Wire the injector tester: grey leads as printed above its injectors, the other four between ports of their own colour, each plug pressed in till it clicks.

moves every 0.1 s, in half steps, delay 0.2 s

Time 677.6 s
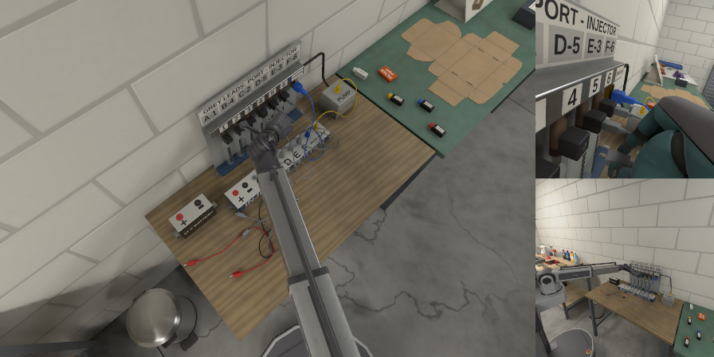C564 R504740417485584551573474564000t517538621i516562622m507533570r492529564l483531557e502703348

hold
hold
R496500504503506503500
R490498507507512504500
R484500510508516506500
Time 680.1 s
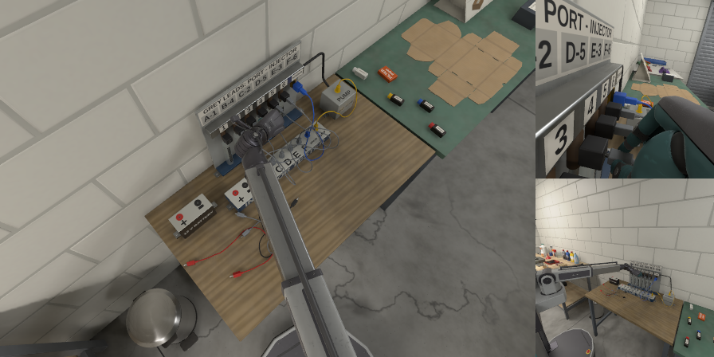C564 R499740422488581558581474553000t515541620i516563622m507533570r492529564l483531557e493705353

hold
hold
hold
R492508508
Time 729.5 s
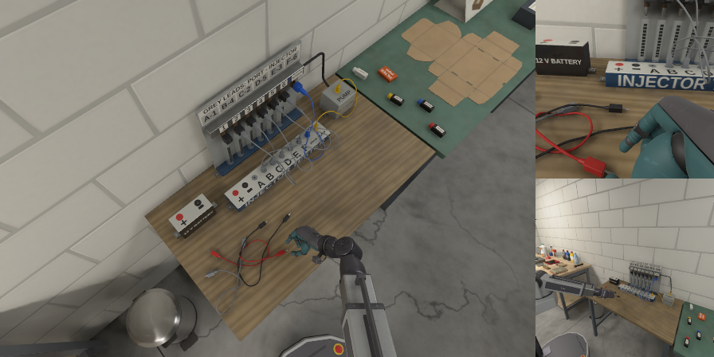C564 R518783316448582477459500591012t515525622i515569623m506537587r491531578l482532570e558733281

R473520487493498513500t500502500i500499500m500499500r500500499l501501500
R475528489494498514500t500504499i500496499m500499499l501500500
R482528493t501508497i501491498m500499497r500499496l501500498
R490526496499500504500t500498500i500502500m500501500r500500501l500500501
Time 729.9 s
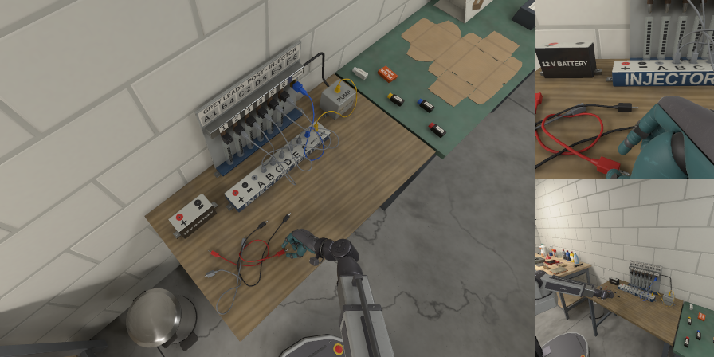C564 R514786314443578474459501591006t515530621i516566623m506536586r491531578l482532570e557737281

R497520500i499505501m500501501r500500501
R500516500i499508501
R499510501
hold
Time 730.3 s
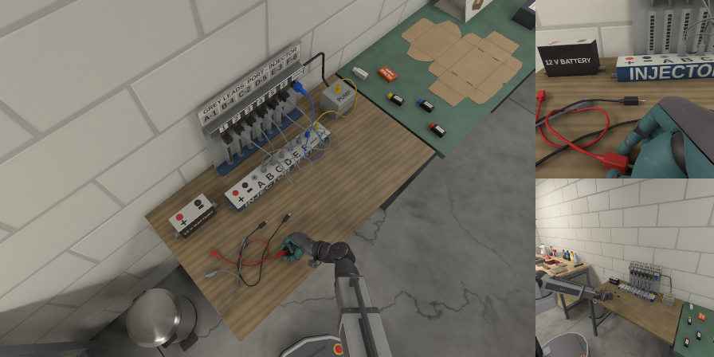C564 R512790313440576473459500591005t516530621i516565622m506536586r492531578l482532570e556742281

Rt499499501i500499500
hold
Rt499500501i500497500
Rt499504500i501494499
hold
Rt499505500
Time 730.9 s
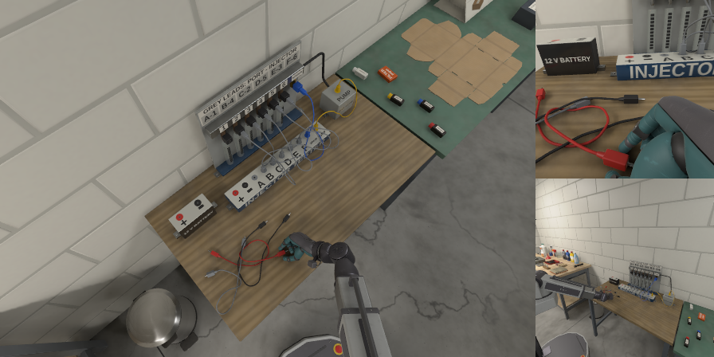C564 R512791313440576473459500591008t516528622i515567623m506537586r492531578l482532570e556743281

Ri499501500
Rt498504500i499503501
Rt498505500
Rt498505500i500501500
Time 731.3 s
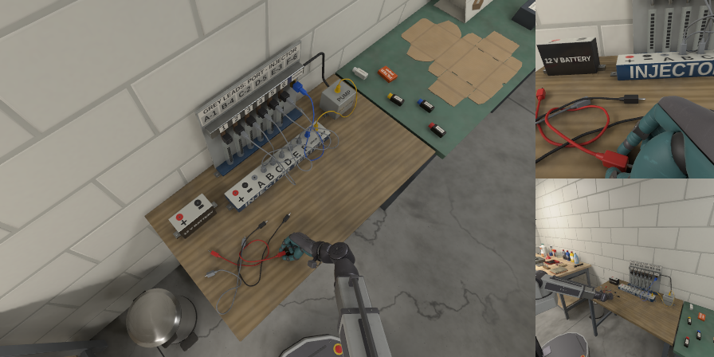C564 R512791313440576473459500591002t517532622i516562622m506537586r492531578l482532570e556743281

Rt498505500i500497500
Rt498505500
Rt498505499i500499500
Rt498505498r500500499
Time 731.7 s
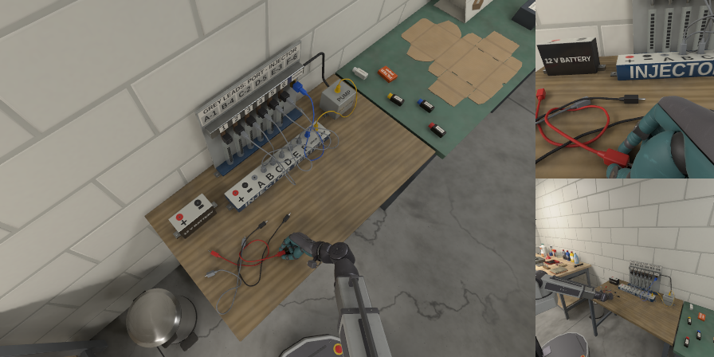C564 R512791313440576473459500591000t517536622i515564622m506537586r492531578l482532570e556743281

Rt499512494i501491498m500498497r500499496l501500498
Rt500519491i503482495m500498496l502499496
R500498503t501515493i503483496m500498496r500499496
R497484503t500508497i502490498m501498496r500499496l502499496
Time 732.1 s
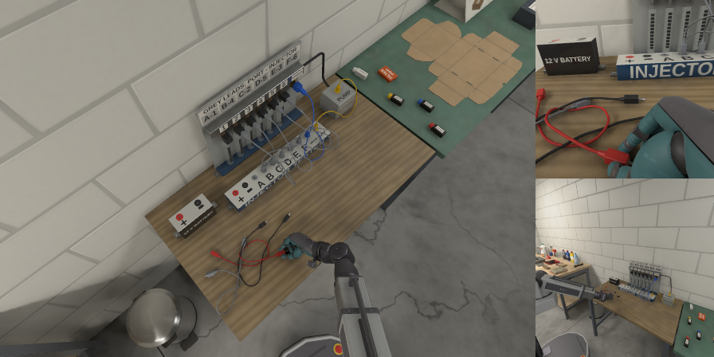C564 R512791313440576473459500591000t517539622i515564622m506536586r492531578l482532570e556743281

R494466506500498497500t500506498i501493499m501498496r500499496l501499496
R483450514500494497500m500499496r500499496l501499496
R473444524501492499500t500508497m500499496r500499496l501500496
R458448537501490499500m500499496r500499496l501500497
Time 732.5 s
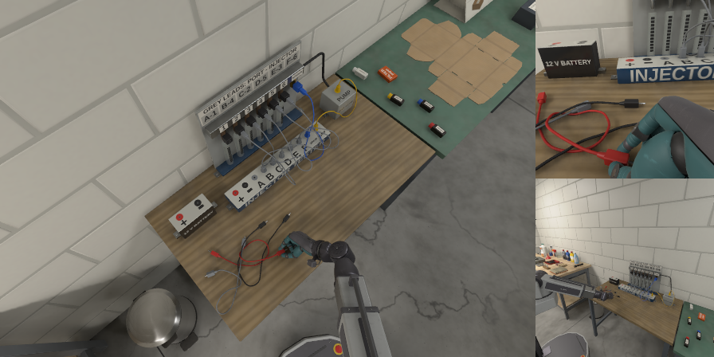C564 R511789313441576473459500591000t516539622i516563622m506534582r492530574l483531565e555740281

R446454548501488499500t501508497m500499496r500499496l501500497
R442466555501486499500m500499496r500499496l500500498
R439476561501486499500m500499496r500499496
R439486564501486499500t502510496i501492498m500499496r500500496l500501499
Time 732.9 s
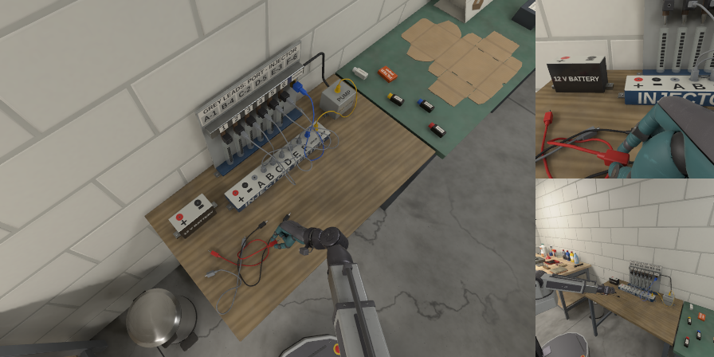C564 R503777320445577469452500588000t516538622i516563622m507533577r492529569l484530560e549731290

R439492564501488499500t501508497i500494499m500500497l500501499
R441506562501488499500t502510496i501491498m500500497
R445520561503486497500t501507498i501493499r500500497
R458542551503486497500t501509497i501491498
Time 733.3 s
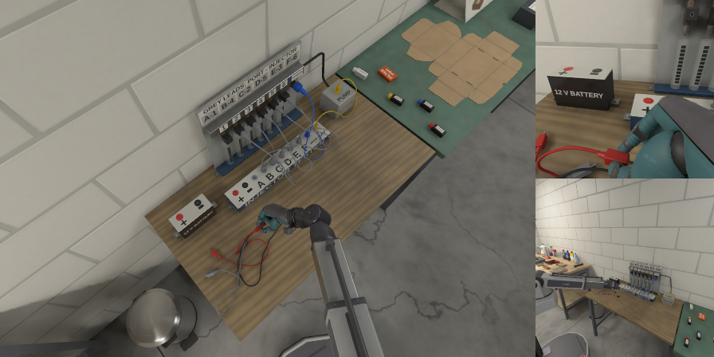C564 R490773333449579464443501582000t517539622i516563622m507532572r492528565l483531557e538728306

R473558535504486499500t501511496i502488497r500501498
R487562518503490500500t501513495i502486497
R496554510501496499500t501515494i502484496
R503542503501498499500t502517492i503482495
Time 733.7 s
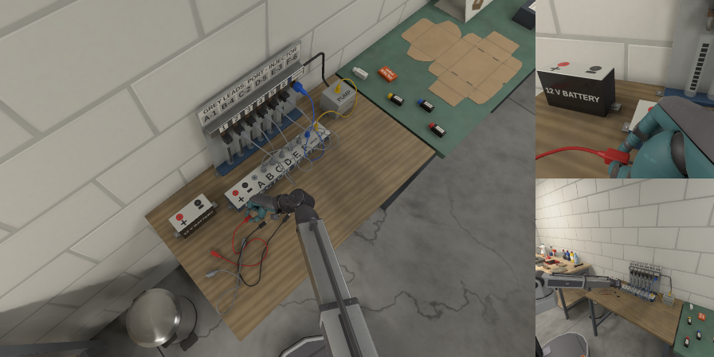C564 R481781343455580460434501576000t517539622i516563622m507532570r492528564l483531557e529735321

R503528500t501511495i501489497l501500500
R503514500t501506498i501494499
hold
hold
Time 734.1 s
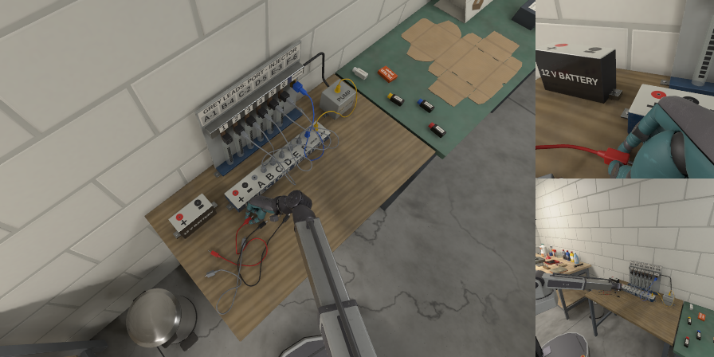C564 R481791344456581460432500574000t517539621i516563622m507532570r492529564l483531557e529743323

R500500500t500509497i501491498
Rt500507498i500493499
Rt500502499i500498499
Rt500499500i500501500r500500501
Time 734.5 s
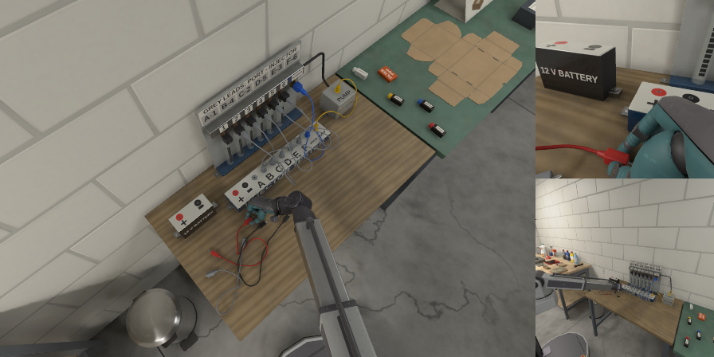C564 R481791344456581460432500574000t517539622i516563622m507532570r493529564l483531556e529743323

Rr500500501
Rt500499500i500501500r500500499
Ri500501500r500500499
Rt501497500i500503501
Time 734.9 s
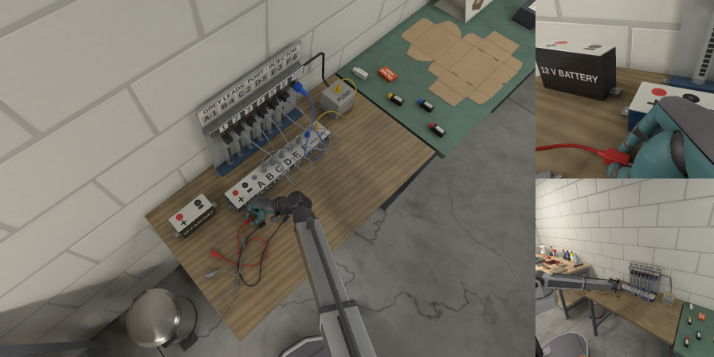C564 R481791344457581460432500574000t517537622i515564623m507532570r493529564l483531557e529743323

Rt500490499i499507500m500500503r499500503l500500503
Rt499489499m500501507r499501506l500500505
Rt499492500i500504500m500500509l499501510
Ri500501500m500503510l500500506
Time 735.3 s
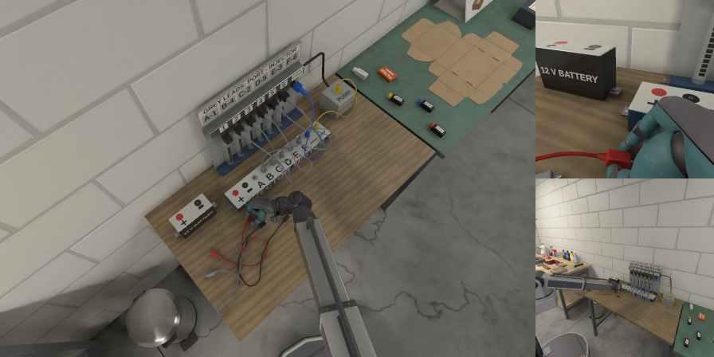C564 R481791344457581460432500574001t517534622i515568623m507532571r493529565l483531557e529743323

Rt499499501i500499500r500500506
Ri500498500m500503505r500500505l501500505
R500496500r499500505
R500492500m499501504r499501503
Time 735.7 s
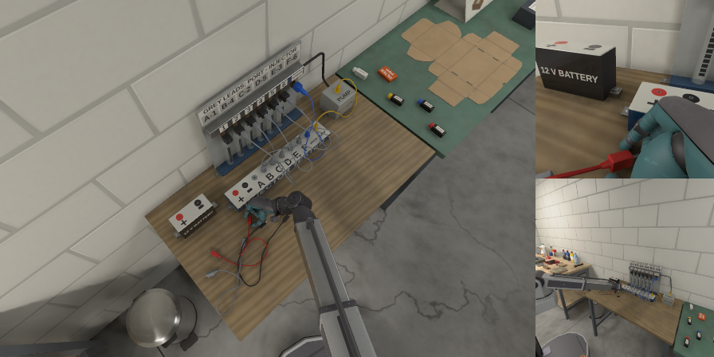C564 R481791344457581460432500574012t516525622i515571623m507534582r492530572l482531564e529743323

R500484500l500501502
R500474500r500501501
R497460497l500501501
R492448486499502499500l500501501
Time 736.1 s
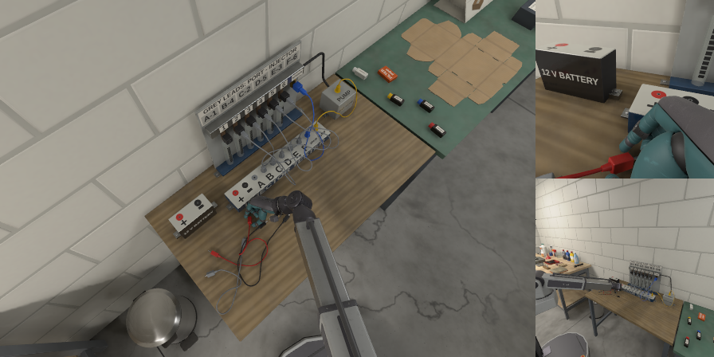C564 R481789344457581460433500574012t515525622i515569623m506536586r491531578l482531569e529742323

R479440462499510496500l500501501
R466442438499518493500l500501501
R452454415497522492500
R445470400499524493500
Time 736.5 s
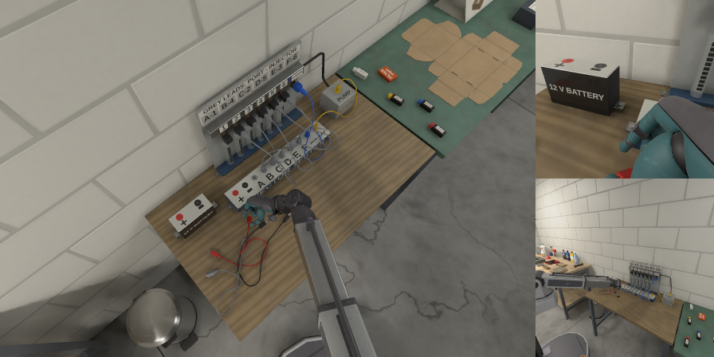C564 R479779340457581461435501576012t515525622i515569623m506536587r491531578l482532570e527732318

R442486394501526496500
R442500394503526497500
R446514401503524500500
R452524409503520503500
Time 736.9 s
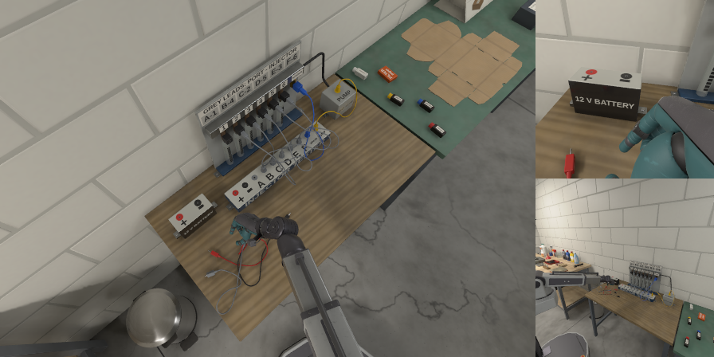C564 R468772321455584469449504586012t515525622i515569623m506536587r491531578l482532570e516723292

R462532431504514504500
R473538450503510503500
R484538473
R492532489
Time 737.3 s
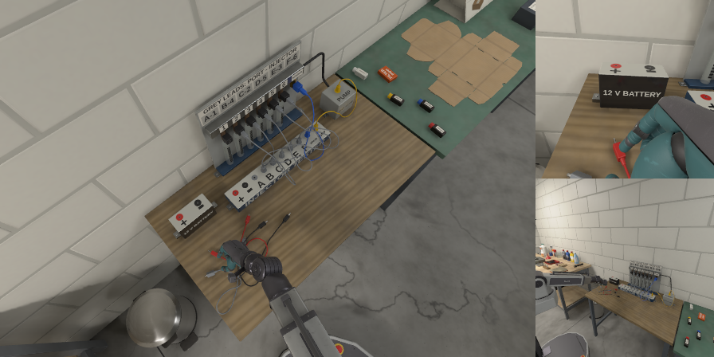C564 R458776302450584479463501593012t515525622i515569623m506536587r491531578l482532570e508727268

R497518497500500500500
hold
R501500501
hold
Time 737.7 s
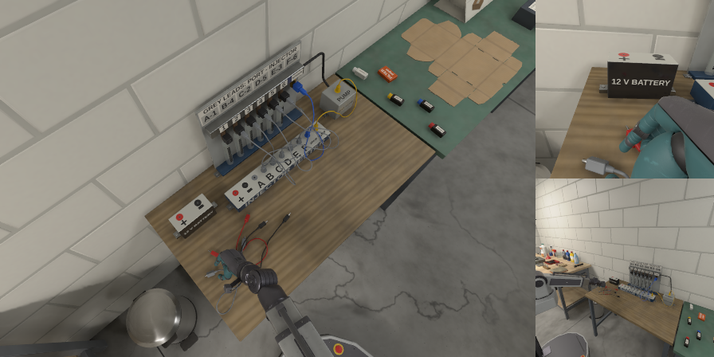C564 R456783298449584481465500594012t515525622i515569623m506536587r491531578l482532570e506732264

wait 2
R487504499501500496500t500502500i500498500
R475510494503500492500
R469518492504500487500
R473524493506502486500
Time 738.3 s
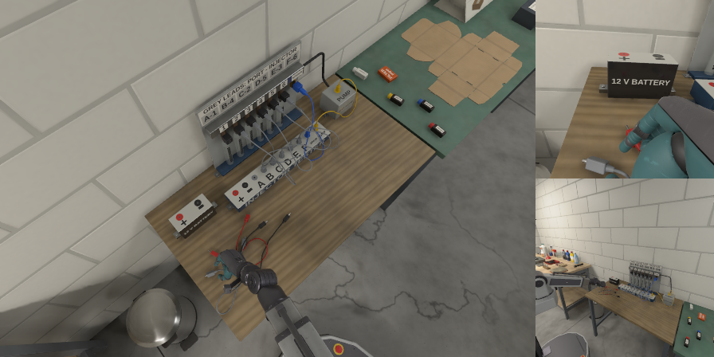C564 R455783298450584481465500594011t515526622i515569623m506536587r491531578l482532570e505732263

R482528496504502490500
R490526499
R497522500
R499514501
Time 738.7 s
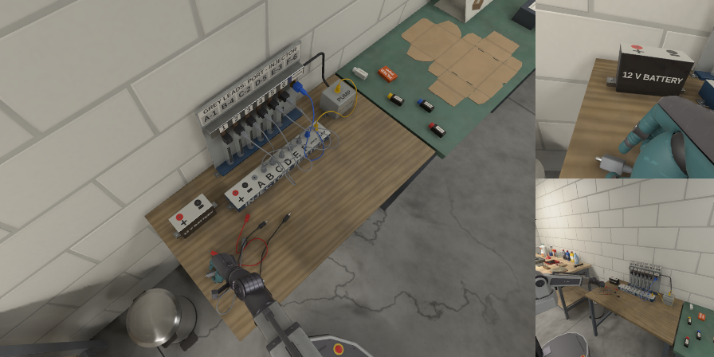C564 R449788296457589484466500594009t515527622i515567623m506536587r491531578l482532570e497734261

hold
R501504501
hold
Rt499500499
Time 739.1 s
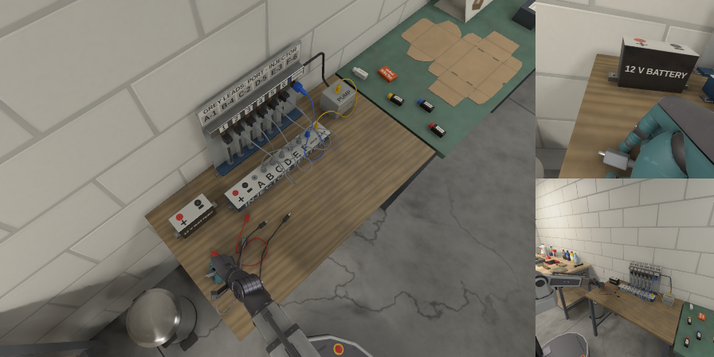C564 R449791296457589484466500594009t516527622i515567623m506536587r491531578l482532570e497736261

R499502501t499502500i500497500
Rt499505500i501494499
Rt499504500
Rt499505500
Rt499505500i499501501
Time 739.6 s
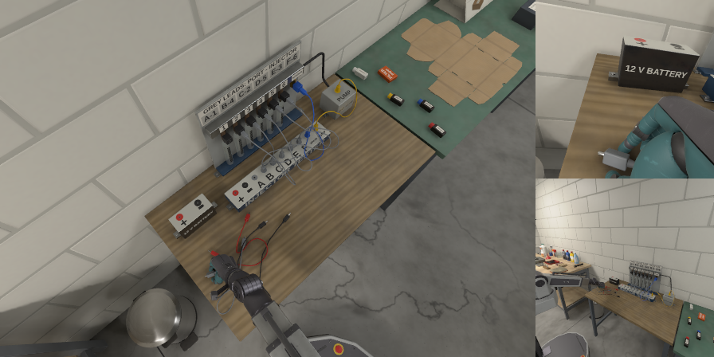C564 R449791296457589484466500594005t516529622i516563622m506536587r491531578l482532570e497736261

Ri499503501
Rt499506499i500502500
Rt499506500i501498500
Ri500498500
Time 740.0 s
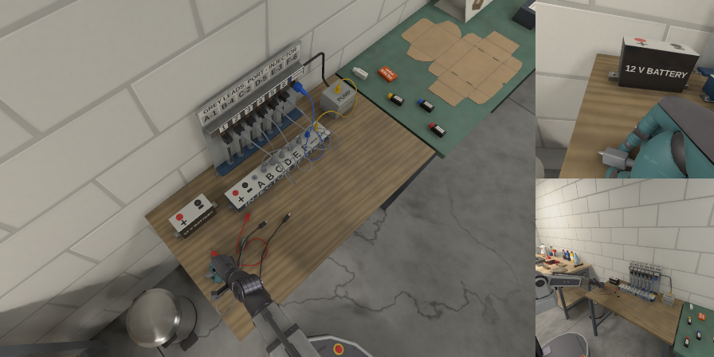C564 R449791296457589484466500594002t516533623i515564622m506536587r491531578l482532570e497736261

Rt498501499i499504500
Rt499508496i500497499m500500498r500500498l501500500
Rt501516493i502488497m501498496r500499496l501499496
Rt502521491i503480495m501498496
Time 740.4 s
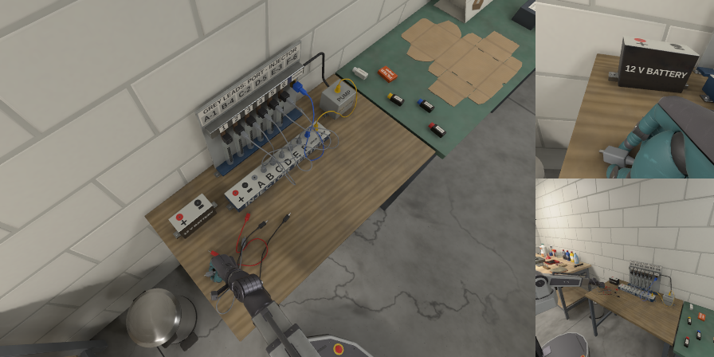C564 R449791296457589484466500594000t516536622i515565622m506536587r491531578l482532570e497736261

R501496501t501513495i502487497m501498496r500499496l502499496
R501492501t501507498i501494499m500498496r500499496l502500496
R500484503m500498496r500499496l502500496
R501474501t501508497m500498496r500499496l501499496
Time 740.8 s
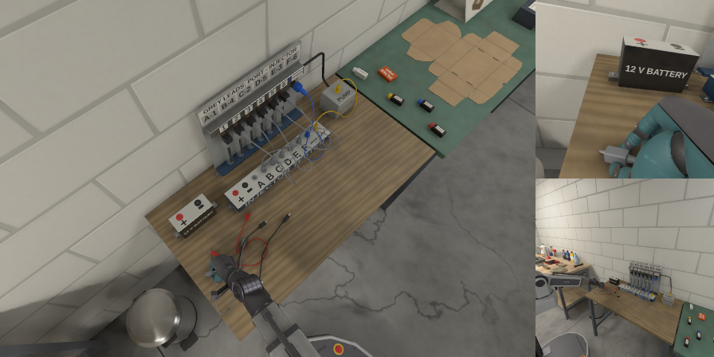C564 R449790296457589484466500594000t516539621i516563622m507534583r491530574l483531565e497736261

R500456497503500503500m500499496r500499496l500499496
R500440494504498504500m500499496r500499496l500499496
R500418492504498507500m500499496r500499496
R500400489499496507500m500499496r500499496l500501498
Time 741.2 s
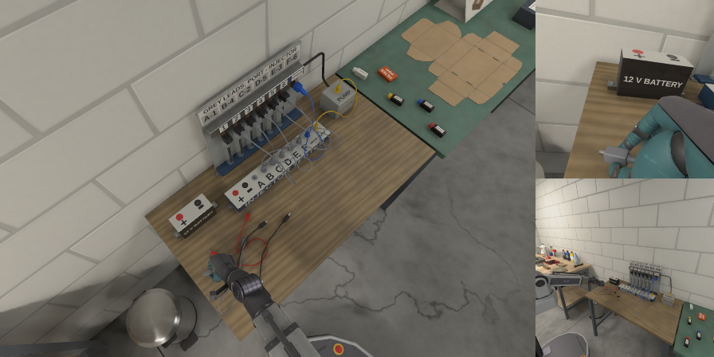C564 R449783295456589486466498594000t516538621i516564622m507533579r492529570l484530560e497732260

R499386487487494507500t502510496i501491498m500499496r500500496
R497378486477490506500t502512495i501489497m500499496
R499374484475488506500t502514494i502487497m500500497r500500497
R501374482475488506500t502516493i502485496m500500497r500500497
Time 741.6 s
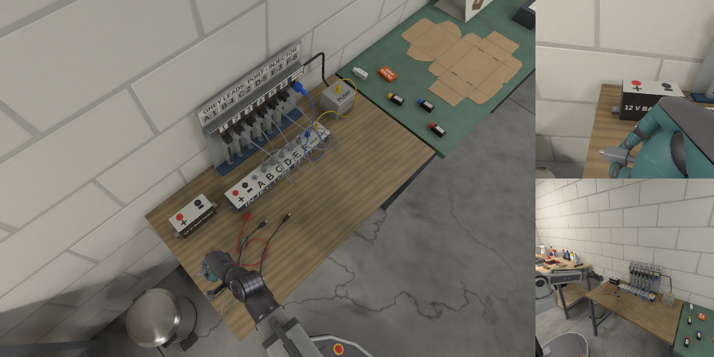C564 R448765293453587482463499593000t516538621i516564622m507532575r492528566l483531557e499716258

R501374479476490507500t502518492i502483495
R501374476477490508500t503519492m500501498r500501498
R504376473480490508500i503483495
R506376472482490510500
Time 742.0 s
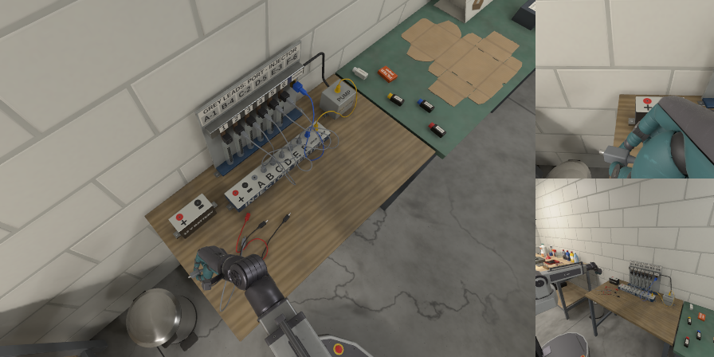C564 R448735287452580463456515588000t516539621i516562622m507532571r492528565l483531557e501694262

R507376470484490510500
R508378469486490508500
R510376470489492511500
R513376476492494514500
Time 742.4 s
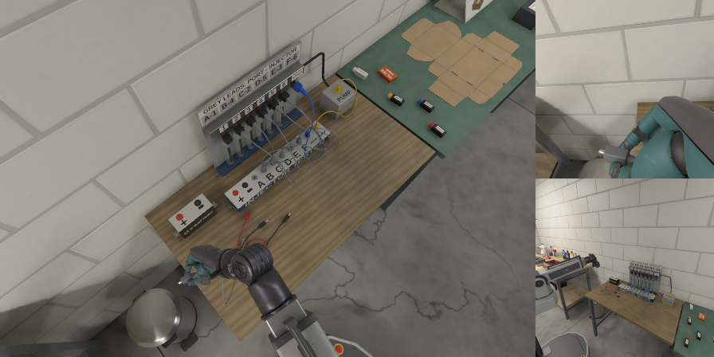C564 R449708280450572451449522583000t516539621i516563622m507533570r492529564l483531557e504675262

R516374482494496514500
R517374489497498514500
R523374500501502516500
R530378513506508517500
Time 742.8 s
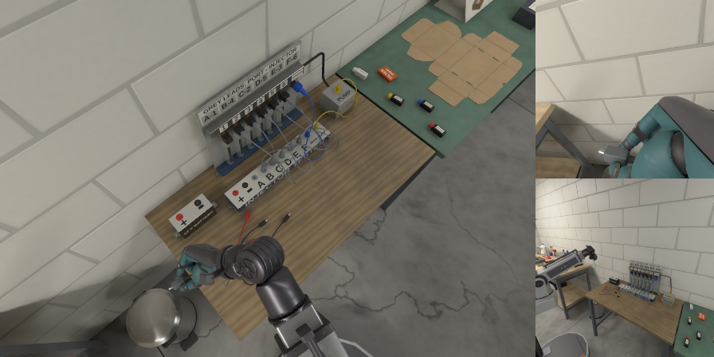C564 R452681275446565447445521581000t516539621i516563622m507533570r492529564l483531557e508656260

R547384530508516520500
R558400544510522521500
R562422551510522518500
R559444551508520514500
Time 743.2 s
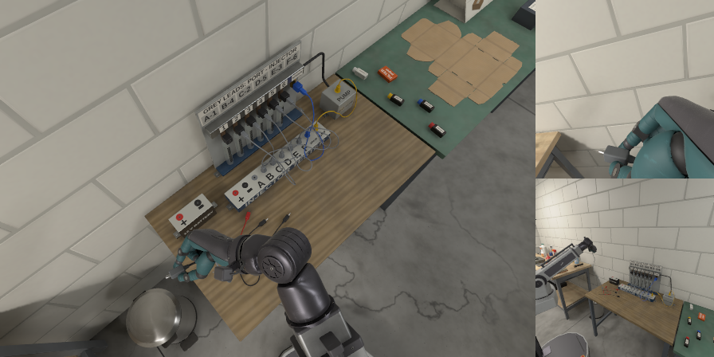C564 R459656279435561455450510586000t516539621i516563622m507533570r492529564l483531557e516639259

R551462545506518508500
R540476534504512504500
R521488521
R507496510500502500500t503515493i501486496m500500499
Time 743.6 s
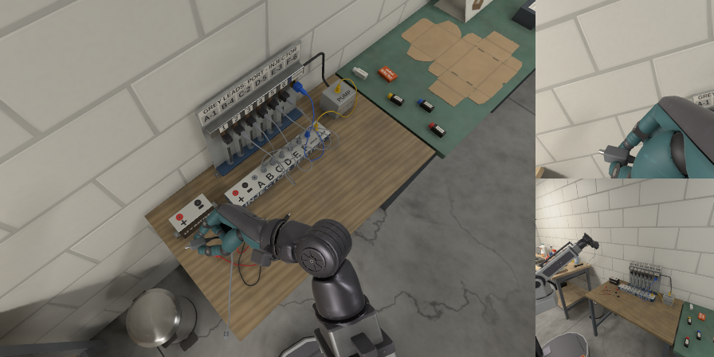C564 R471645288424557468462501593000t516539621i516563622m507533570r492529564l483531557e528633259

Rt502509496i500492498l501500500
Rt502507498i500494499
Rt502506498
hold
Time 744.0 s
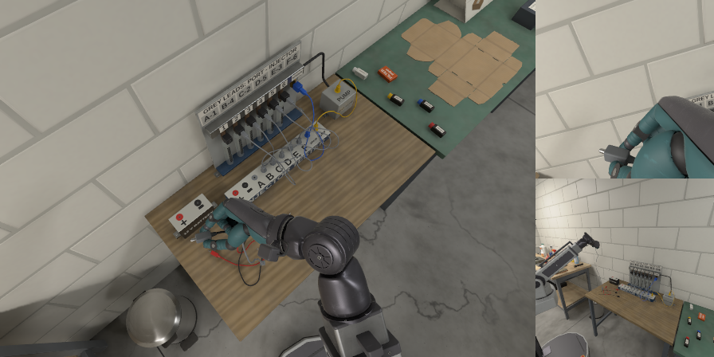C564 R472644290424557470464500593000t516539621i516563622m507533570r492529564l483531556e530632260

Rt502510497i501491498l500500501
hold
hold
hold
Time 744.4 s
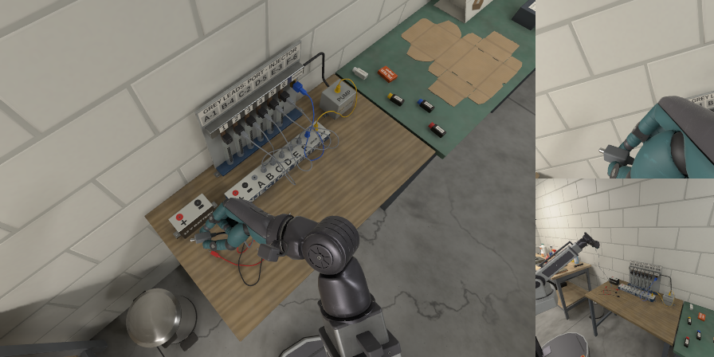C564 R472644290424557470464500593000t517538622i516563622m507533570r492529564l483531556e530632260

hold
hold
hold
hold
